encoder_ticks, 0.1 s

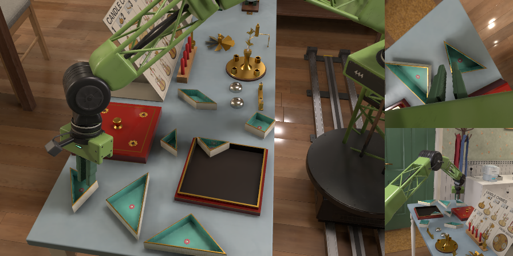R joints 6 57 62 12 48 139, 1142 -79 851, 24 13 -96, 46 -89 0, 14. Torso joints 554. Base. Camera 1245 539 1574, -39 -61 -69, -84 55 -1
2118,2699,2756,2185,2592,3631,14,554,0,0,2048

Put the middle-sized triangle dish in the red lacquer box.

2118,2704,2757,2185,2585,3632,14,554,0,0,2048
